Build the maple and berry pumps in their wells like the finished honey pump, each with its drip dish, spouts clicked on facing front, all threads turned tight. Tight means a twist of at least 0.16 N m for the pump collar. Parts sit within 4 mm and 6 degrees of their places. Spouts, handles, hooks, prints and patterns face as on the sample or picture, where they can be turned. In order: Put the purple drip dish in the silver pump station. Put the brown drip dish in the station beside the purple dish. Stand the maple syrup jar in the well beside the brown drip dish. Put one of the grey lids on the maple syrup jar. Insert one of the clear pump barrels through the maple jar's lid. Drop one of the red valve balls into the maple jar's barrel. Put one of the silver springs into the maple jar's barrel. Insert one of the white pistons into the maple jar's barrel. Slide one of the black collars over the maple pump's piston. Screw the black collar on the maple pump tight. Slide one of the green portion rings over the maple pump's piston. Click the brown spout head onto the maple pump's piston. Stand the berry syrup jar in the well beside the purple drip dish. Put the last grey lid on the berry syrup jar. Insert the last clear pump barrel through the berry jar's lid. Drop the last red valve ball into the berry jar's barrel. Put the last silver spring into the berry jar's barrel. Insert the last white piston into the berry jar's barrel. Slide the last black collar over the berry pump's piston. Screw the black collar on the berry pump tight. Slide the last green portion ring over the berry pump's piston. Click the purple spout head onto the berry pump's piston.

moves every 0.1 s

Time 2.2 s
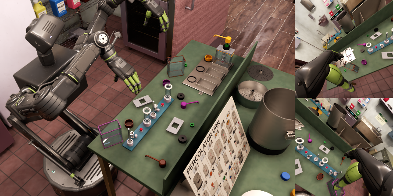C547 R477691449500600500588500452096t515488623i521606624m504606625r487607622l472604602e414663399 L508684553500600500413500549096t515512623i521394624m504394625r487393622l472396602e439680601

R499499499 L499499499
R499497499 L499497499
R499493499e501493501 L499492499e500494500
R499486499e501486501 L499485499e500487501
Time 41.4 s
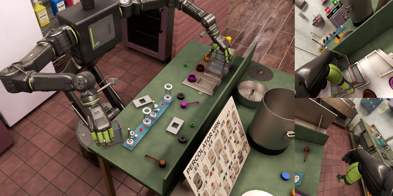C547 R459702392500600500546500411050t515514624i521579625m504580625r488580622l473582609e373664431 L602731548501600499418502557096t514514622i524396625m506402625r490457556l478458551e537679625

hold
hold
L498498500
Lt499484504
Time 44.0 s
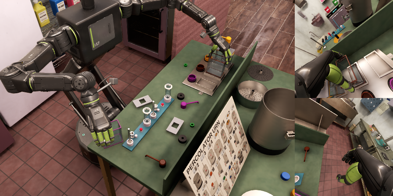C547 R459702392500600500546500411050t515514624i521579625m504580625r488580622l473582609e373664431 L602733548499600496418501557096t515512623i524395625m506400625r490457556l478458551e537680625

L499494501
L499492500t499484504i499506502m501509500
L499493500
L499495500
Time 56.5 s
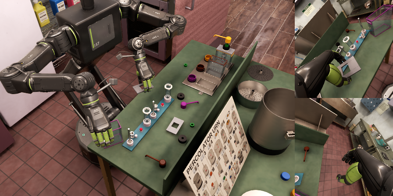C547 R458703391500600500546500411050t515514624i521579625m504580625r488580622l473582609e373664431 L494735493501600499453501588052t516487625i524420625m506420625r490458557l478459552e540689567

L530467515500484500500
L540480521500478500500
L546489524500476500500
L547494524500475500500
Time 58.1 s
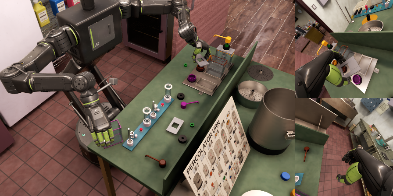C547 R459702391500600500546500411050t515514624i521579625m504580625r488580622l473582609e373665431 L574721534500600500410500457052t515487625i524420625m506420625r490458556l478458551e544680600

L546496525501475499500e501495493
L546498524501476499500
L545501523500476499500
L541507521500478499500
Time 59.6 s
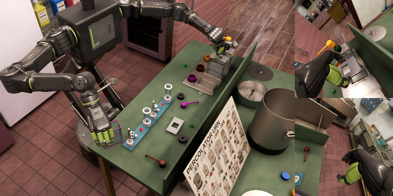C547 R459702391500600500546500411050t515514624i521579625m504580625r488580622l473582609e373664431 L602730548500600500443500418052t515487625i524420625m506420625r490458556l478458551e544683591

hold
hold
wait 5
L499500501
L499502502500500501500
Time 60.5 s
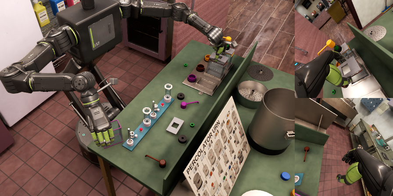C547 R459702391500600500546500411050t515514624i521579625m504580625r488580622l473582609e373664431 L602730548500600500443500418052t515487625i524420625m506420625r490458556l478458551e544683591

L499503502
L499502501
L498501501501499500500
hold
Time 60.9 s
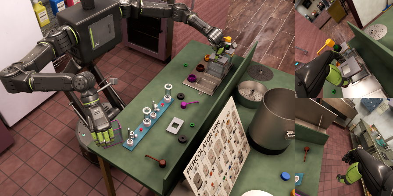C547 R459702391500600500546500411050t515514624i521579625m504580625r488580622l473582609e373664431 L602731548499600501444500417052t515487625i524420625m506420625r490458556l478458551e544683591

L499501501500500500500
L500502501
L499502501
L499502501
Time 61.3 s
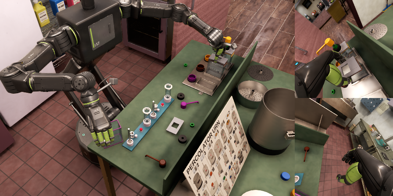C547 R459702391500600500546500411050t515514624i521579625m504580625r488580622l473582609e373664431 L602732548499600501443500418052t515487625i524420625m506420625r490458556l478458551e544684591

L499503501
L500502501t500495500i499503500m500503500
Lt500501500i500501500m500501500
L499499501t500502500i500498500m500498500
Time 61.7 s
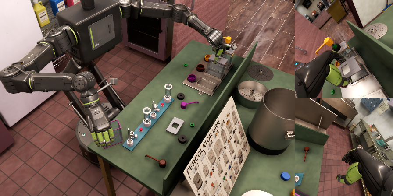C547 R459702391500600500546500411050t515514624i521579625m504580625r488580622l473582609e373664431 L602733548499600501443500418053t515488625i523420625m506420626r490458556l478458551e544684591

Lt500504500i500496500m500495500
Lt500506500i500492500m500491500r500501502l500501501
Lm500493500r500503503l501503503
Lt500503500m500497500r500502506l500501504
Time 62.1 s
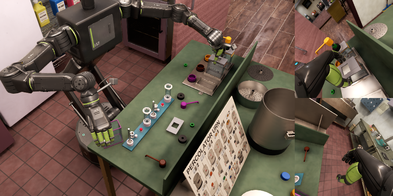C547 R459702391500600500546500411050t515514624i521579625m504580625r488580622l473582609e373664431 L602733548499600501443500418066t515494625i523413625m506412626r490459558l478459552e544684591

Lr500501504l500501503
Lr500500503l500499504
Lr500500502l501501504
Lr500500502l501501504
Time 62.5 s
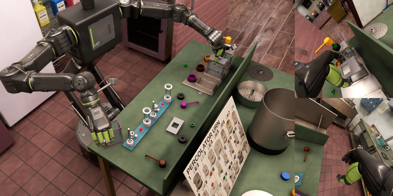C547 R459702391500600500546500411050t515514624i521579625m504580625r488580622l473582609e373664431 L602733548499600501443500418068t515495625i524412625m506412626r490460563l478460558e544684591

Lr500500502
Lr500500502
L500496501r500500502
L500490501
L495481497500502500500e501490500
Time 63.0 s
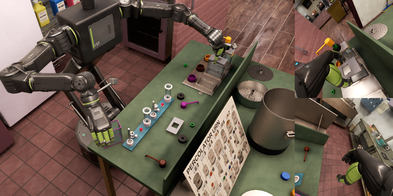C547 R459702391500600500546500411050t515514624i521579625m504580625r488580622l473582609e373664431 L602732548499600501443500418068t515495625i524412625m506412626r490460565l479461559e544684591

L486473491500506500500e501486504
L475473484500511500500t500489500i500511500m500510500
L465480477500516500500t500496500i500503500m500502500
L459488472499519500500i500503500m500504500e500495504
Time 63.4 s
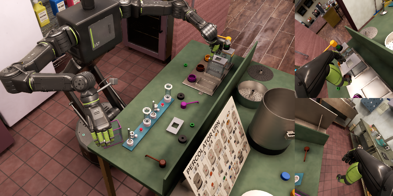C547 R458702391500600500546500411050t515514624i521579625m504580625r488580622l473582609e373664431 L592722542500600501431501428056t515489625i524418625m506418626r490460566l479461559e545679593

L457495470499520501500t500497500i500504500m500505500e501486499
L456498470499520501500t500497500i500505500m500505500e501484496
Re500500500 L456499471500520500500i500505500m500504500e500485492
L456499471500520500500t500496500e500488487
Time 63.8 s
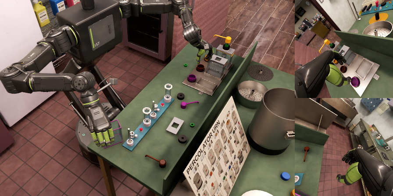C547 R458702391500600500546500411050t515514624i521579625m504580625r488580622l473582609e373664431 L576720530500600501414500449051t515487625i524421625m506421626r490460566l479461559e545673592

L457499471500520501500t500493499i500503500m500505499l500500499e500495486
L456499470499520501500t500498500i500501500m500501500l500500501e500498484
L456499471499520500500l500500501e499492481
L457499471499520500500i500499500e498489479
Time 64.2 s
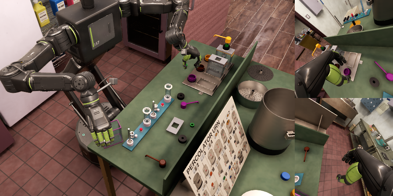C547 R459702391500600500546500411050t515514624i521579625m504580625r488580622l473582609e373663431 L554720515501600500402501481045t515483625i524424625m506424626r490460566l479461560e545670585

L456500471500520500500e497492476
L457499472500520500500
L459499473500519500500l500500499
L464504476500517501500
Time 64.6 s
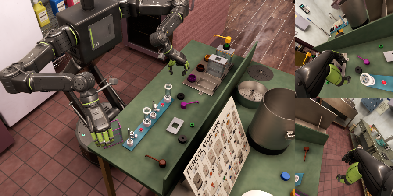C547 R458702391500600500546500411050t515514624i521579625m504580625r488580622l473582609e373664431 L536721502502600501401502511046t515484625i524423625m506423626r490460566l478461560e543668574

L471507481499514501500
L480508488499510500500
L490508494
L496506498500502500500
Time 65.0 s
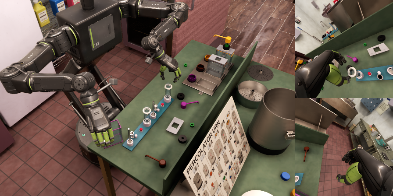C547 R458702391500600500546500411050t515514624i521579625m504580625r488580622l473582609e373664431 L527724495502600500403502526046t515484625i524423625m506423626r490460566l478461559e542671567

hold
hold
L500499502
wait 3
L501499502
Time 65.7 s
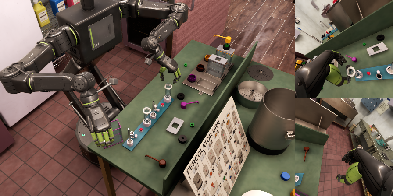C547 R458702391500600500546500411050t515514624i521579625m504580625r488580622l473582609e373664431 L526725495501600500404501526046t515484625i524423625m506423626r490460566l478461559e541671567

hold
hold
hold
L500505502t500497500i500501500m500502500
L500511502t500492499i500504500m500504499r500499498l501500499e500504499
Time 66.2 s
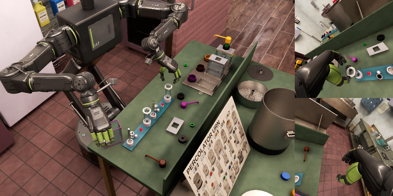C547 R458702391500600500546500411050t515514624i521579625m504580625r488580622l473582609e373664431 L527725495501600500404501526046t515484625i524423625m506423626r490460566l478461559e542672567

L500514502499499500500t500497500i500501500m500502500r500499500l501500500e500506499
L500514502t500494499i500504499m500504499r500500499l500500499e500507498
L500513502t500501500i500501500m500501500r500500501l500500501e499506498
L499508501500500500500e499504497
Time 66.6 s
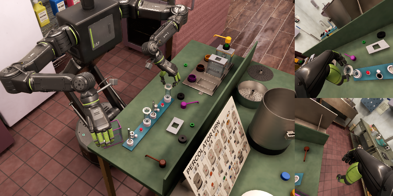C547 R458703391500600500546500411050t515514624i521579625m504580625r488580622l473582609e373664431 L527733495501600500403501525036t515478624i523427625m506428625r490460565l479461559e542674567

L500504501r500500501
hold
hold
Lt500495500i500505500m500505500
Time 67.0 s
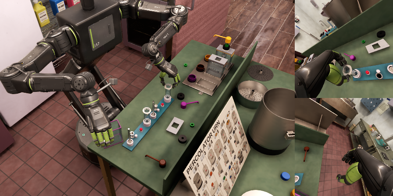C547 R458702391500600500546500411050t515514624i521579625m504580625r488580622l473582609e373665431 L527734495501600500403501525038t515480624i524426625m506427625r490460566l479461560e541675567

hold
Li500505500
Lt500496500i500505500m500505500
Lt500496500i500505500
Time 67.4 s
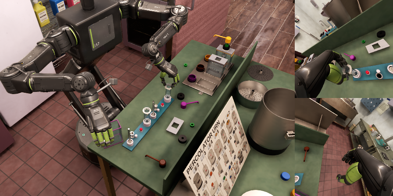C547 R458702391500600500546500411050t515514624i521579625m504580625r488580622l473582609e373665431 L527734495501600500403501525026t515474624i524433626m506434625r490460566l479461560e541675567

Li500505500m500505500
Lt500499500i500501500m501500500
Lt500494499i500502499m500502499r500500499l500500499
Lt501489497i499504498m500503498r500500497l501500497
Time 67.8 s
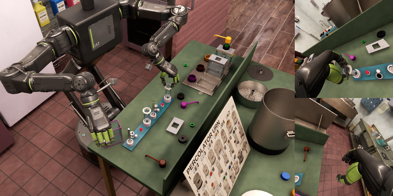C547 R458702391500600500546500411050t515514624i521579625m504580625r488580622l473582609e373665431 L527734495501600500403501525025t515474625i524434626m506435625r490460566l479461560e541675567

Lt501489497i499505498m500504498
Lt501489497i499506498m500505498r500500497
Li499507499r500500497l501500497
hold
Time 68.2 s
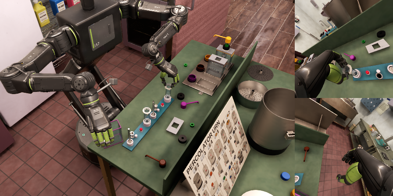C547 R458702391500600500546500411050t515514624i521579625m504580625r488580622l473582609e373665431 L527734495501600500403501525023t515472624i524435625m506435625r490460561l479461556e541675567

Lr500500497
Lr500500497l500500498
L500498502
L500492501
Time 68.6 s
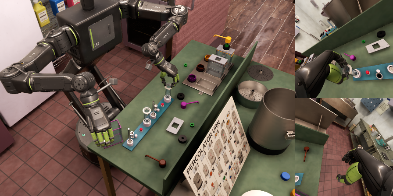C547 R458702391500600500546500411050t515514624i521579625m504580625r488580622l473582609e373665431 L527733495501600500403501525023t515472624i524435626m506435625r491460559l479461553e542675567

L500484501r499499498l500499499
L503471504
L509460508
L522461516r500499499l500499499
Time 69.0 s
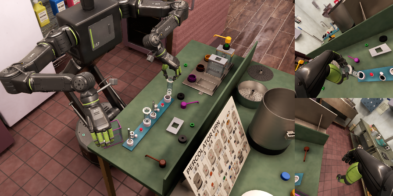C547 R458702391500600500546500411050t515514624i521579625m504580625r488580622l473582609e373665431 L529720497502600500403502526023t515472624i524435626m506435625r490459557l479460552e542669570

L534469524e506485536
L541477530e506489545
L543482532r500498499l500499499e503493545
L544486532e501499545
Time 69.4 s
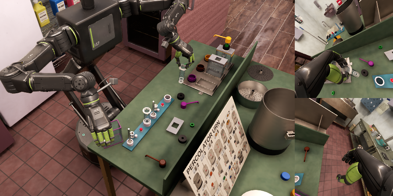C547 R459702391500600500546500411050t515514624i521579625m504580625r488580622l473582609e373664431 L547711510501600500403501525023t515472624i524435626m506435625r490458556l478459551e544665588

L545487532e498499542
L544487532
L544487532
L544486531
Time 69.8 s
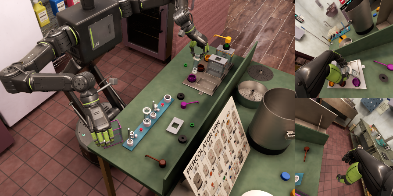C547 R458702391500600500546500411050t515514624i521579625m504580625r488580622l473582609e373664431 L565706522501600500403501526023t515472624i524435626m506435625r490457556l478458551e543665606

L545487532
L545487532
L544487531e494499519
L543488531e495498514
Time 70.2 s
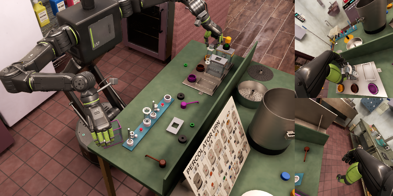C547 R459702391500600500546500411050t515514624i521579625m504580625r488580622l473582609e373664431 L587700537501600500403501526023t515472624i524435626m506435625r490457556l478458551e540666616

L541489530e496500511
L535494526e498501506
L527500520
L516505513
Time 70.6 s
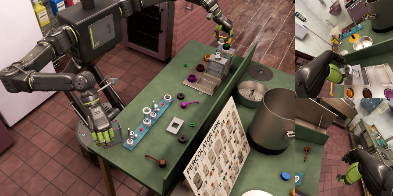C547 R459702392500600500546500411050t515514624i521579625m504580625r488580622l473582609e373664431 L601699547501600500403501526023t515472624i524435626m506435625r490457556l478458551e539666619

L507505507
L502503502
hold
hold
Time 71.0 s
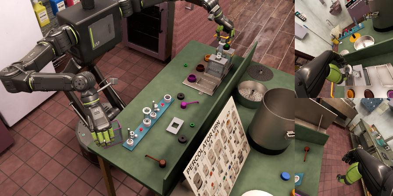C547 R459702392500600500546500411050t515514624i521579625m504580625r488580622l473582609e373664431 L602701548501600500403501526023t515472624i524435626m506435625r490457556l478458551e539667620

hold
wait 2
L498498500
L497498499
hold
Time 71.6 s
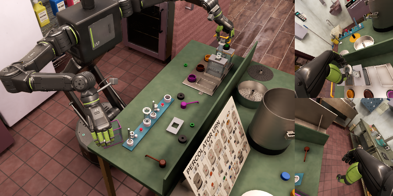C547 R459702392500600500546500411050t515514624i521579625m504580625r488580622l473582609e373664431 L602701548501600500403501526023t515472624i524435626m506435625r490457556l478458551e539667620

hold
hold
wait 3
L499500501
L499501502499500500500
